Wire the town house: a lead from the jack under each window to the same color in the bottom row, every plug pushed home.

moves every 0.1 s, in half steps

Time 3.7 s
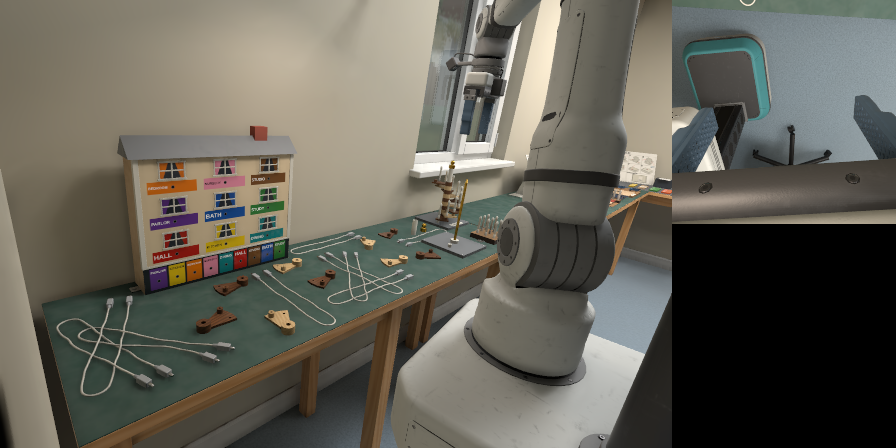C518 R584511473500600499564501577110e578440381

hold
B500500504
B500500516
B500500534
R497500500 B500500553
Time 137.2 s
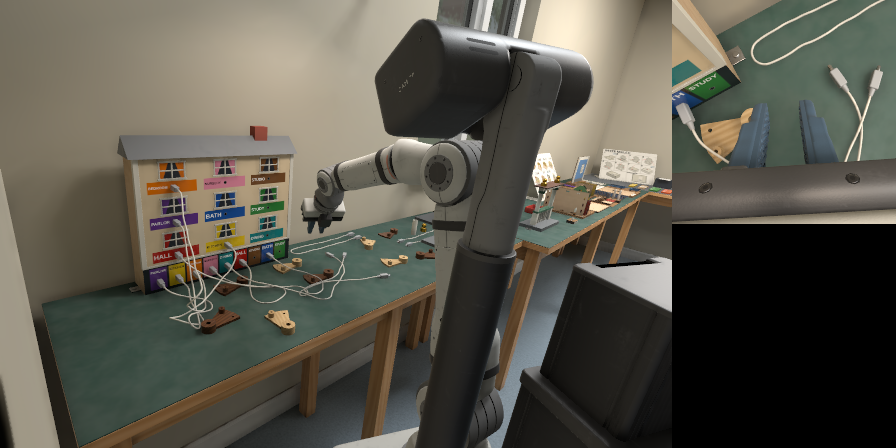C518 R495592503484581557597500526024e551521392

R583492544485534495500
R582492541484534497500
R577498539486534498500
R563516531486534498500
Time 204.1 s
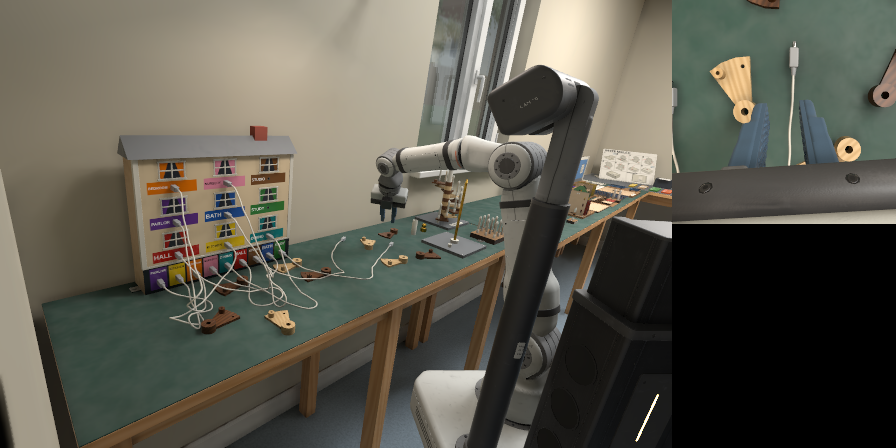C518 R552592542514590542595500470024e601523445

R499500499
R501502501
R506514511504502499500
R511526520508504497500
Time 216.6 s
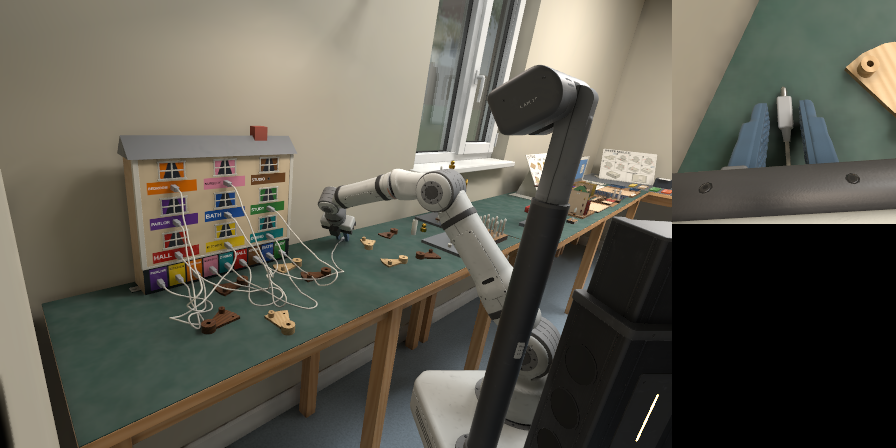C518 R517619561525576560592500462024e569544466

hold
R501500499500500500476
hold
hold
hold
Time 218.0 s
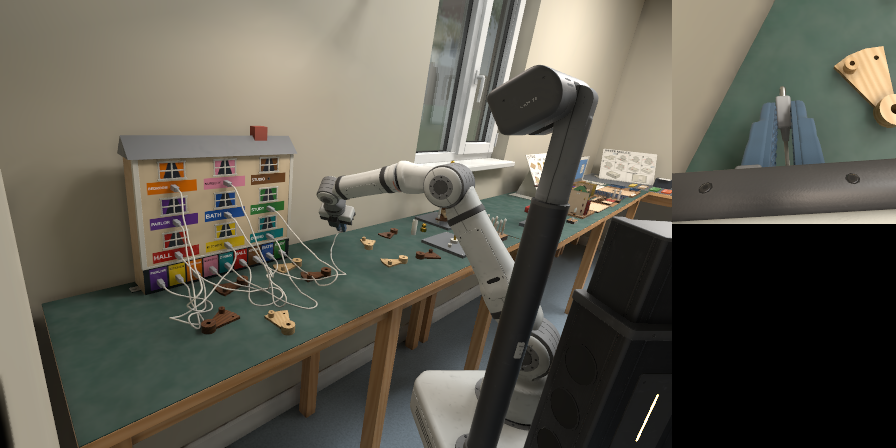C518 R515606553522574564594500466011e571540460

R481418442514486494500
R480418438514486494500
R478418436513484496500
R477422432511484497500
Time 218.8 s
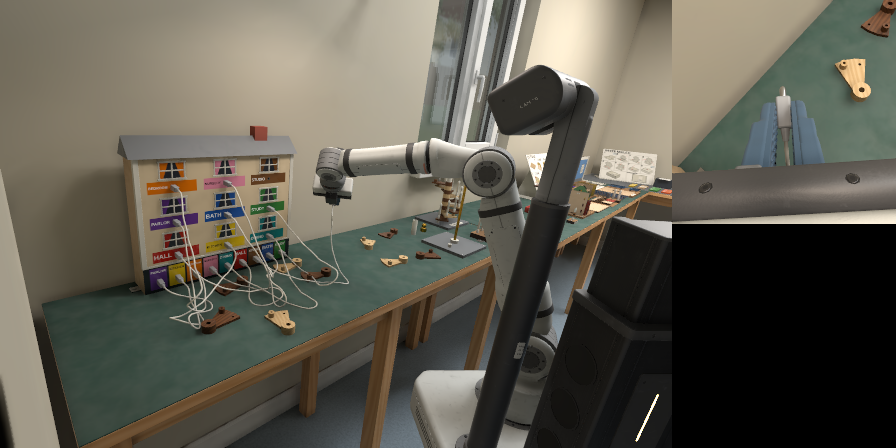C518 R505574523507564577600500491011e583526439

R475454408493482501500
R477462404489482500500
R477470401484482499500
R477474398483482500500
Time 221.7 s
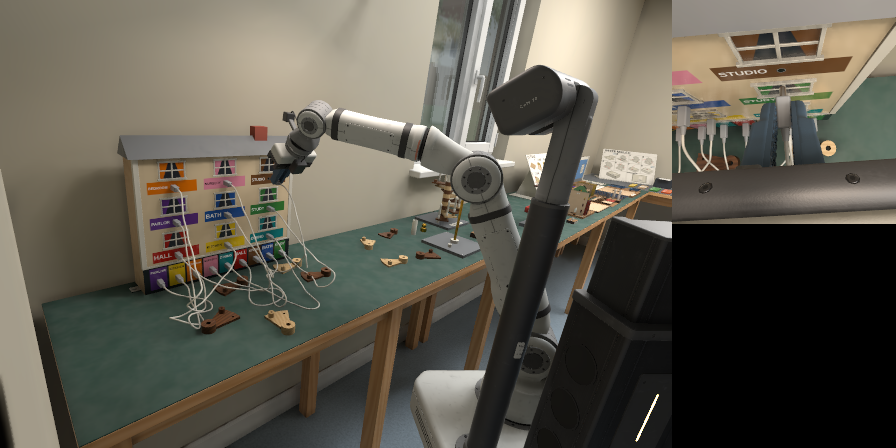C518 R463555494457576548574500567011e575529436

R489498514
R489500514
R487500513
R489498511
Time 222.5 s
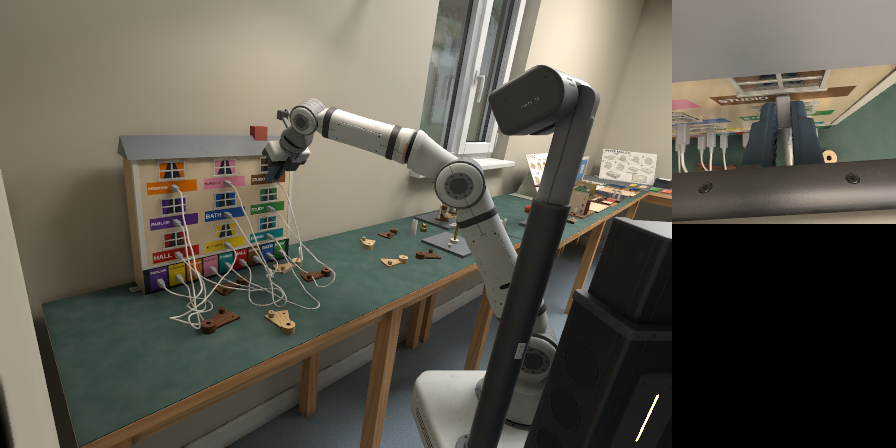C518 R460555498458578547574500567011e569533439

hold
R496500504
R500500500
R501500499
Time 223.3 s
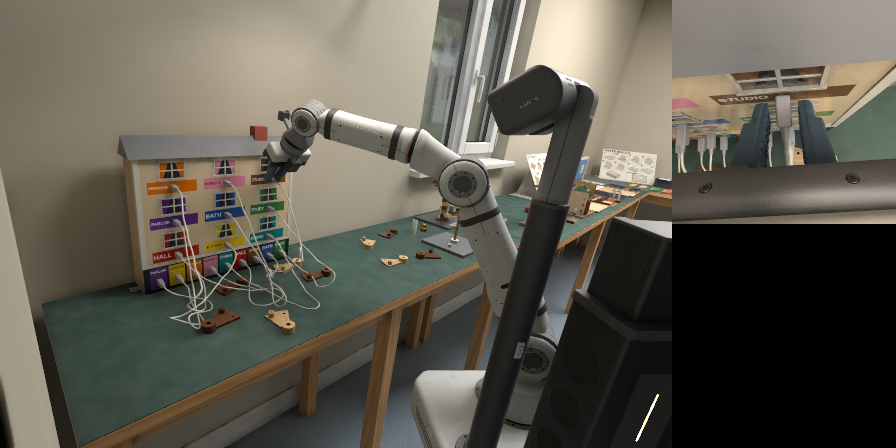C518 R460555498456576548574500567024e571532439

hold
hold
R501496499
R510482487499498499500
R522468474499496499500
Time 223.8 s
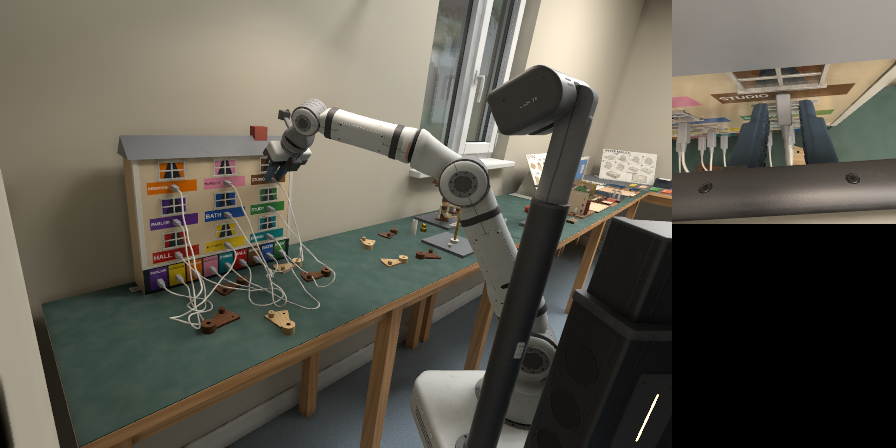C518 R461554497457577547574500568024e571532438

R538458459497486497500
R551460449496476496519
R563486453494468494500
R570522463494464492500
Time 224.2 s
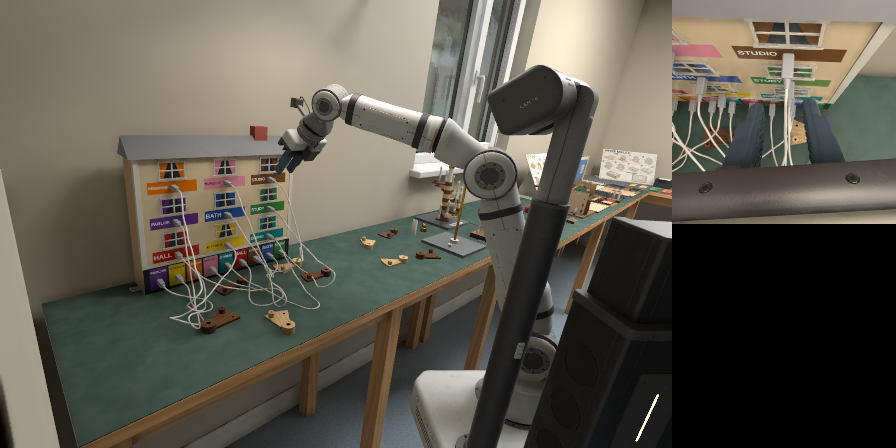C518 R471547487452579538562500579034e584525434

R573550477494464489500
R573564485494464489500
R569576495496464490500
R564586504496466490500
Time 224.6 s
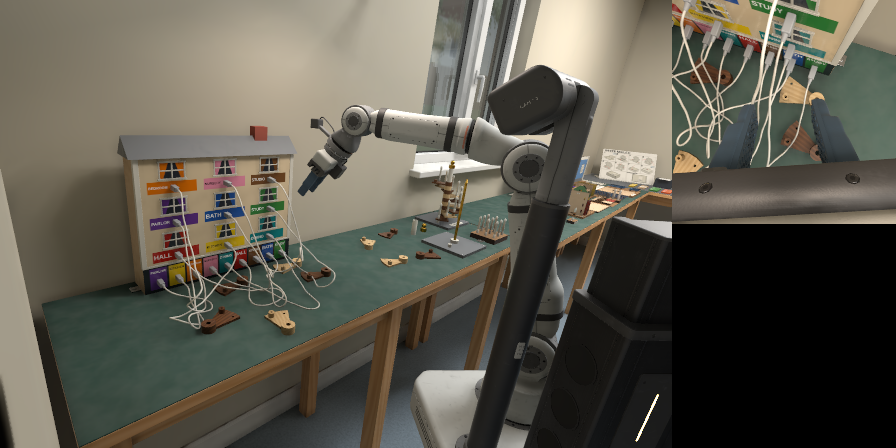C518 R487560483449583521538500592043e600520430

R555594512496468490500
R548598520497468492500
R545598522500468492500
R544598521500470492500
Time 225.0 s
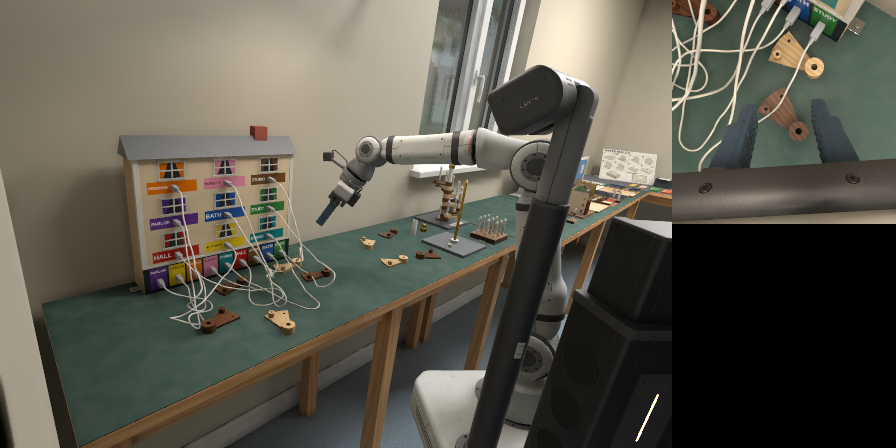C518 R498581487451587508515500599043e604520431

R535594515500472492500
R524586510500474492500
R513570504500478492500
R506552503500484494500
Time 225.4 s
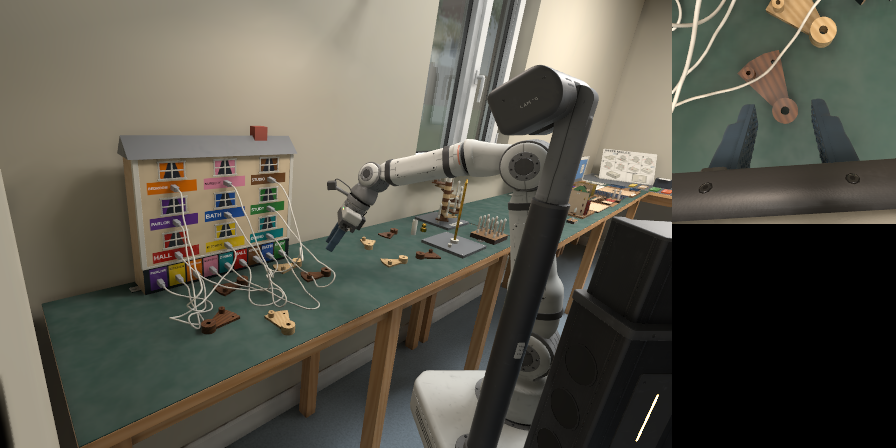C518 R504599489455589498496500600043e601521435

R503526500
R500508500501498499500
hold
hold
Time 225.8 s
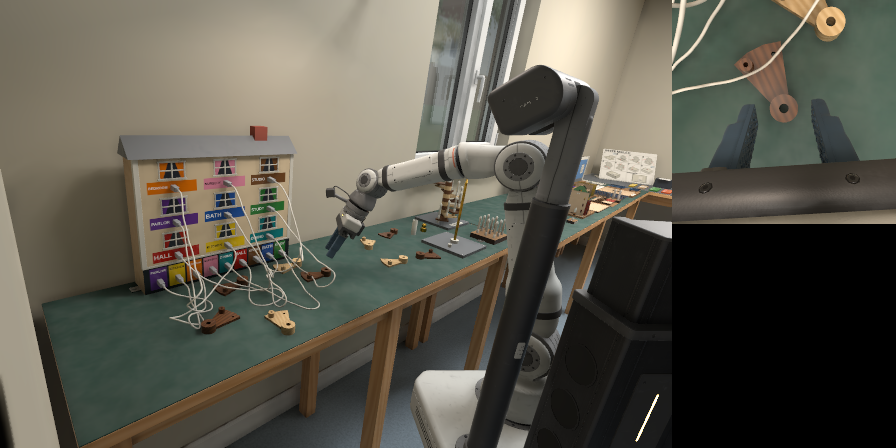C518 R504603489456590497492500600043e599521436

R499514499
R497530497
R494542497
R494544497
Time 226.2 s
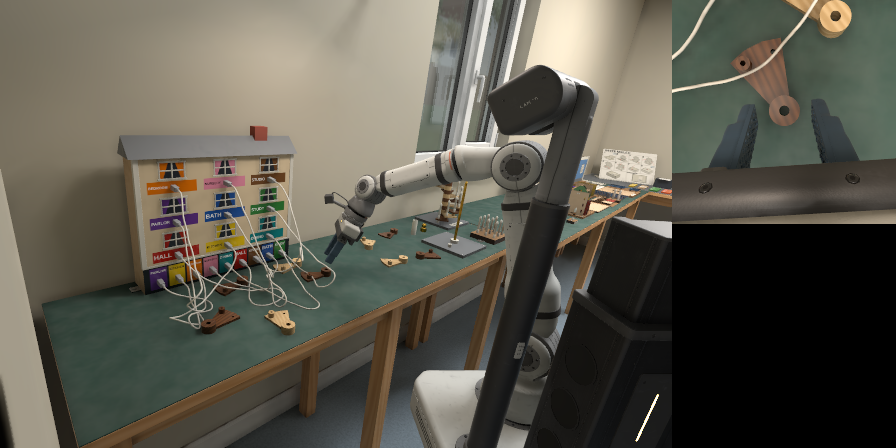C518 R503609489457590497492500600043e598522437

R496540499
R499534499
R499528499
R500524500
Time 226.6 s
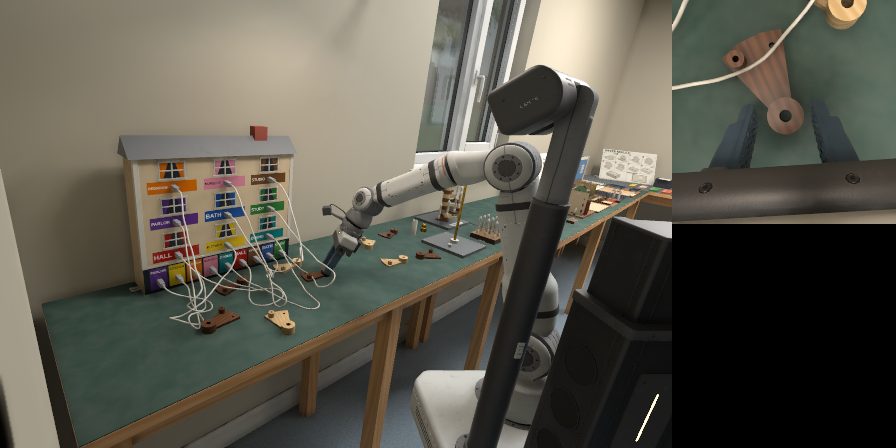C518 R503616489457590497493500600043e595523439

hold
hold
R500500500
R500500500500500500480
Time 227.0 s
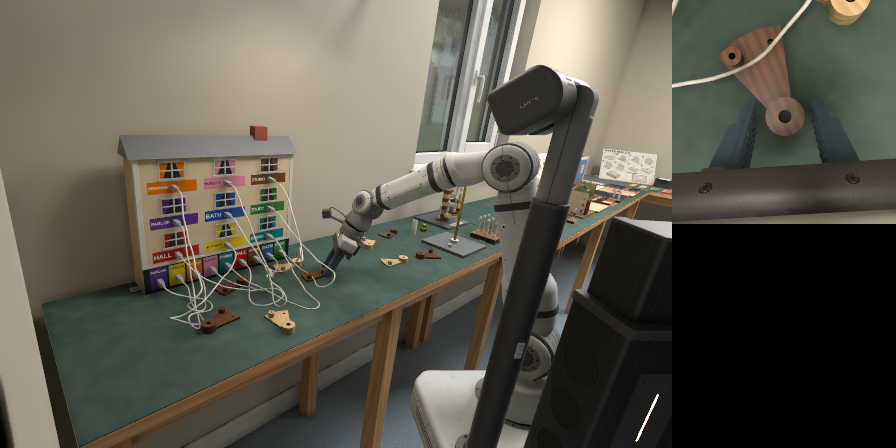C518 R503618489457590497493500600043e594523440

hold
hold
hold
hold
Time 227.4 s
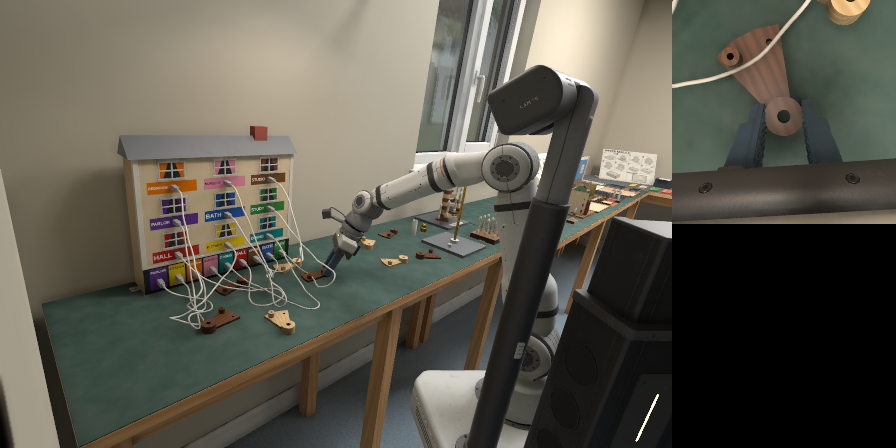C518 R503618489457590497493500600027e594523440

hold
hold
hold
hold
R500490500500496500500
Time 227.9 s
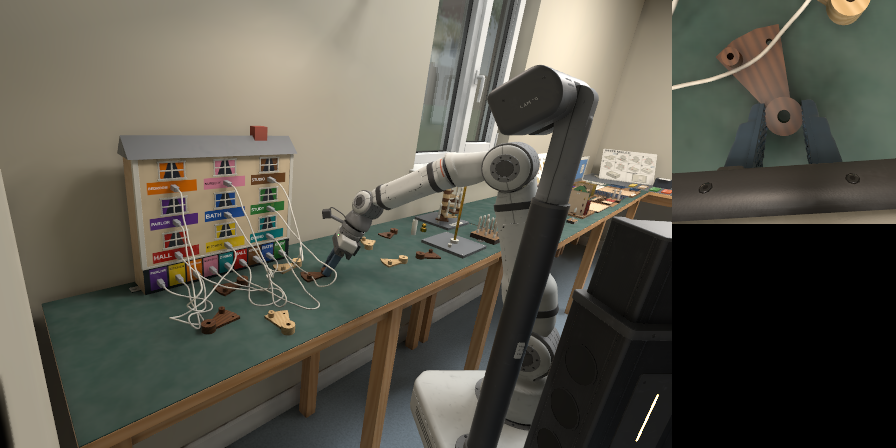C518 R503618489457590497493500600027e594523440

R500484497500490500500
R500488494500480500500
R500496494500472500500
R500500494499468501500
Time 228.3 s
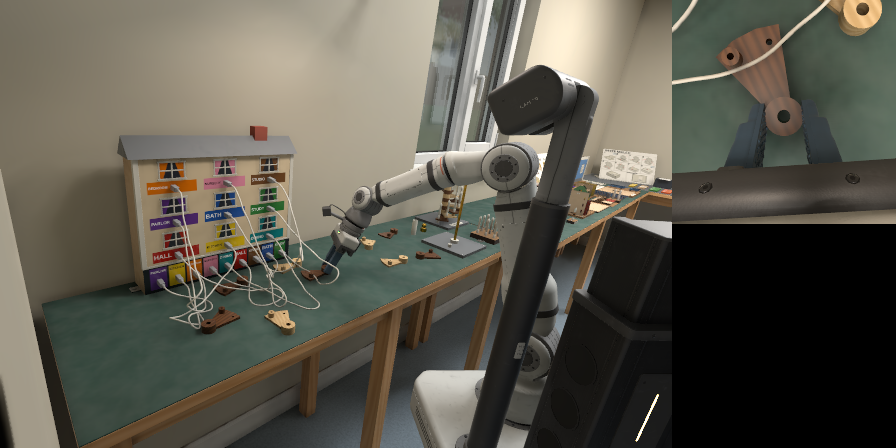C518 R503616488457590491479500598027e594523441

R501500493500466500500
R501500493500464500500
R501500493500466500500
R500502494500474500500
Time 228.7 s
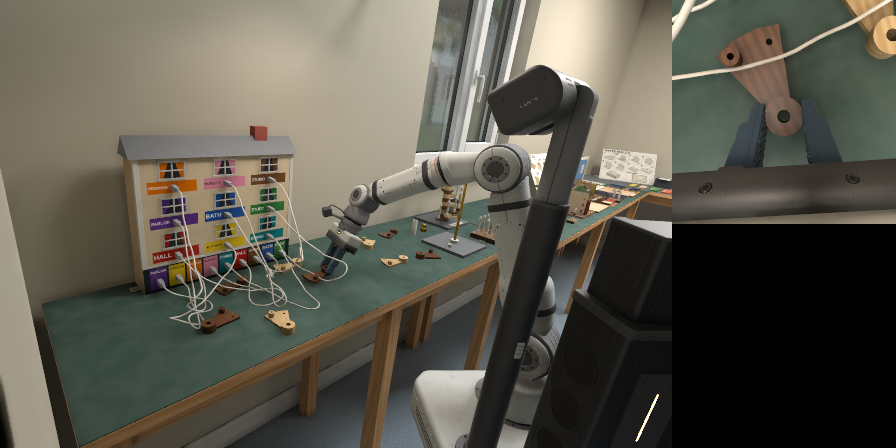C518 R503616486461590480455500589027e592525444

R500504494500482500500
R500508497
R500514500500498500500
hold
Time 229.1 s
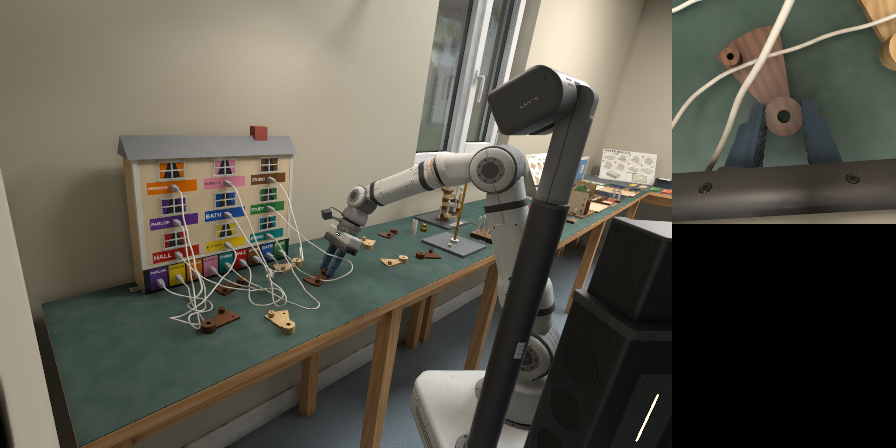C518 R503618486462590477447500585027e590525445

R500504500500500500516
hold
hold
hold
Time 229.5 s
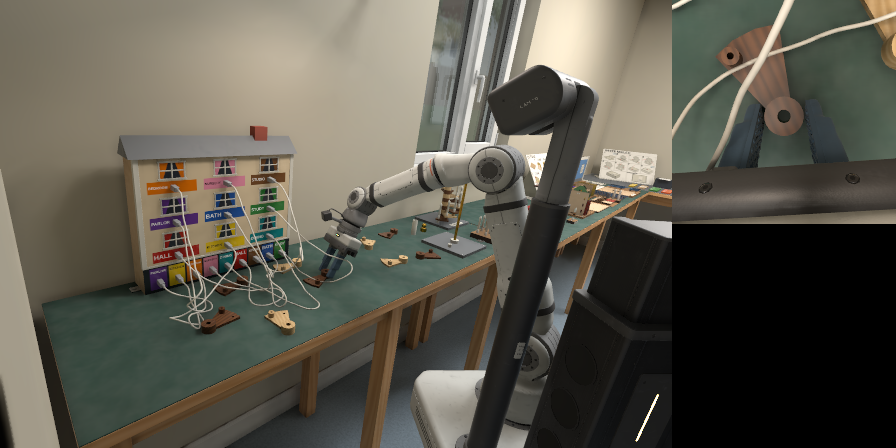C518 R503618486462590477447500585038e590525445

hold
hold
R501496501
R504480501
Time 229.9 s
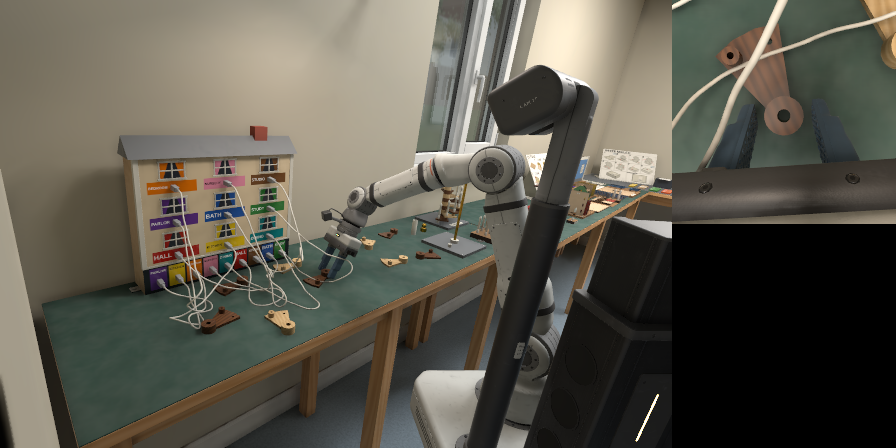C518 R503618486463590477447500585043e590525445

R507462504
R506446503
R503440500
R500450500
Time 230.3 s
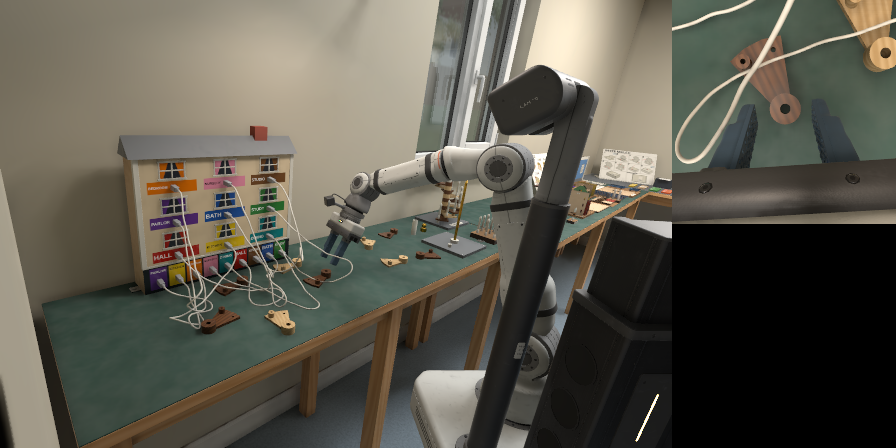C518 R504606486462590477447500585043e593524443

R499464499
R499482499
hold
hold
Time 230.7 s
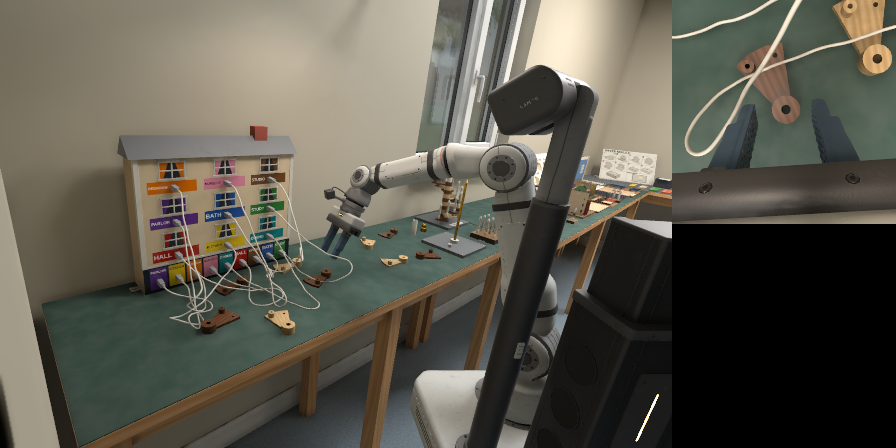C518 R504603486462590477447500585043e594523442

R499482499500508500540
R497462497500518500540
R497442494500526500540
R496432493500534500540
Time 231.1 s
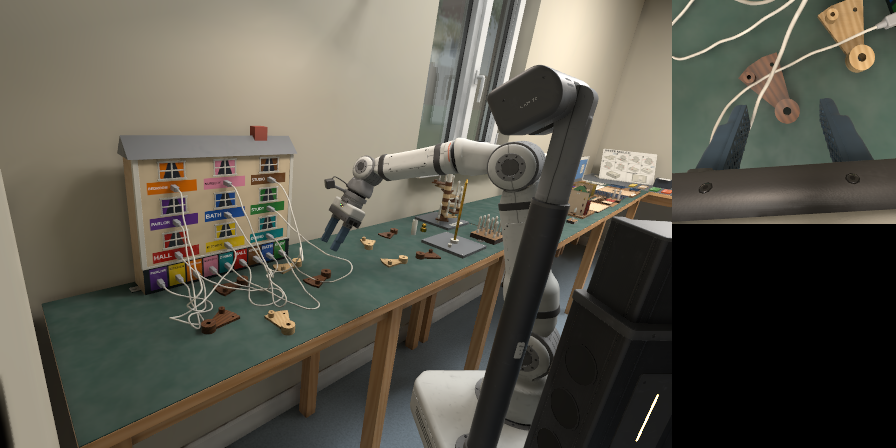C518 R503594486460590483461500592060e597522439

R493426490501538499540
R489426489500538500540
R483434486499538499537
R479438485499538499500
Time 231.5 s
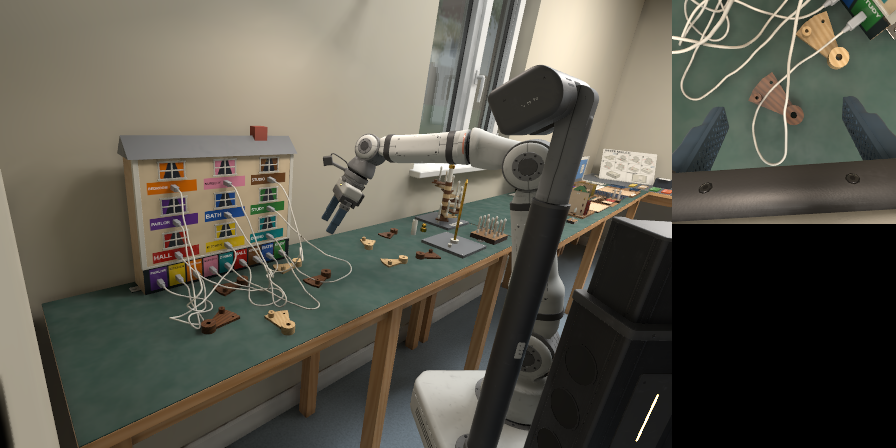C518 R500579483458590495488500599096e602520433

R472444480500538500500
R467448476500538500500
R463456472500538500500
R457462469500538500500
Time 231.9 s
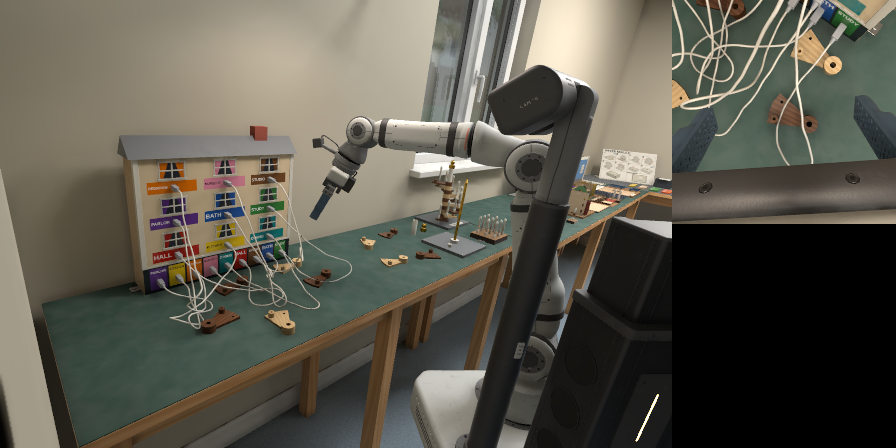C518 R493568478459591508517499599110e601520431

R450466465499538501500
R445470462497538500500
R443476461499538499500
R440478461500538500500
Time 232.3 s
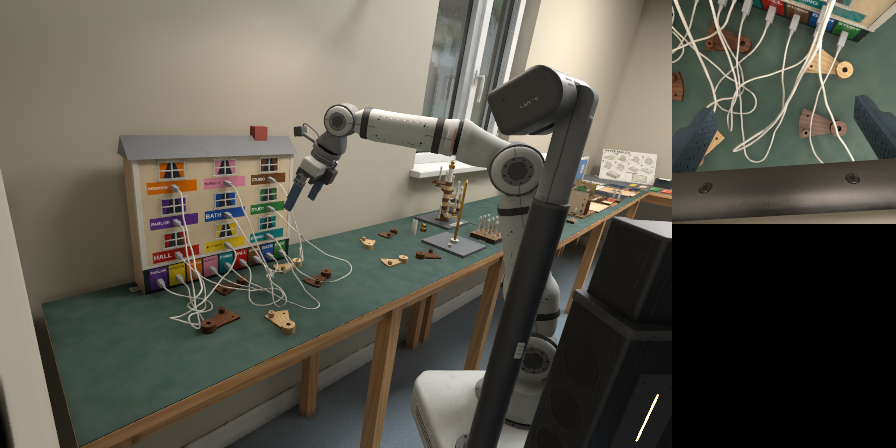C518 R481562469463591519544499590110e592522430

R440476458499538501500
R442476459499538501500
R446480461500536500500
R450482465500532500500
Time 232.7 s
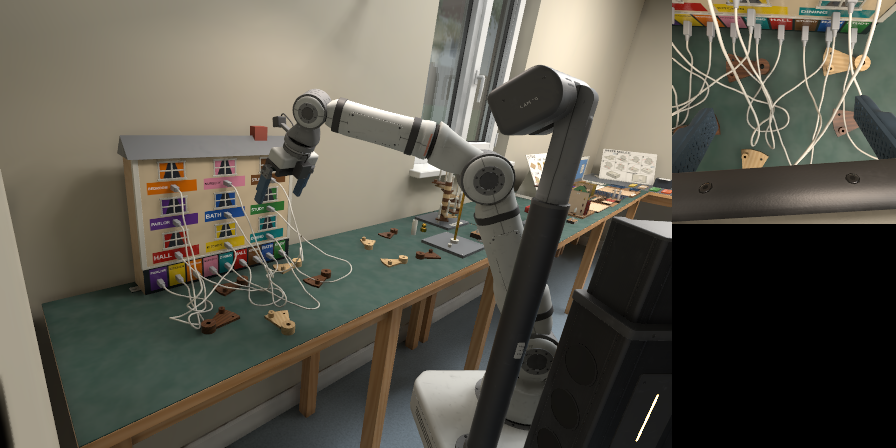C518 R469557461470591528567499574110e577527429

R463486475499524501500
R477492486499516501500
R491494494
R497498497
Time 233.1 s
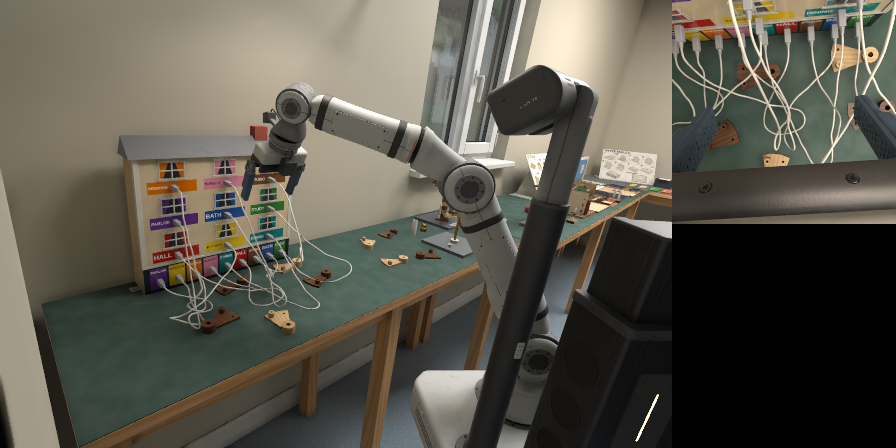C518 R464556458472591530574500567110e568532428

hold
R500500500
hold
hold
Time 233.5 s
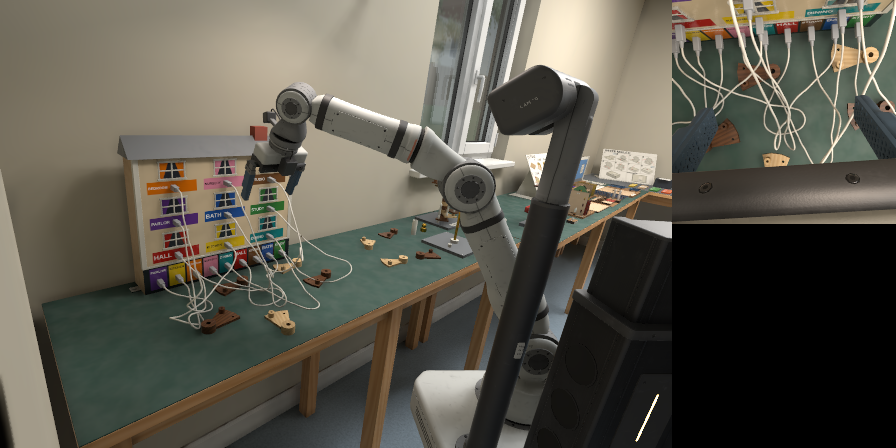C518 R464556458472591530574500568110e568532428

hold
hold
hold
hold
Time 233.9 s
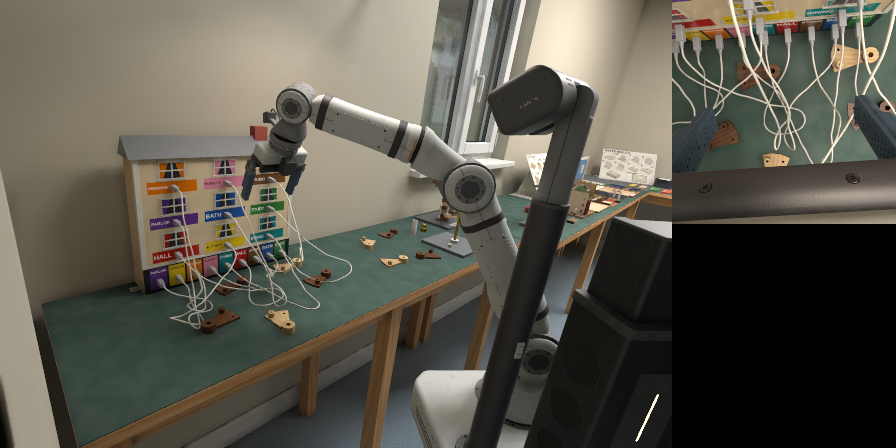C518 R464556458472591530574500568110e568532428

done
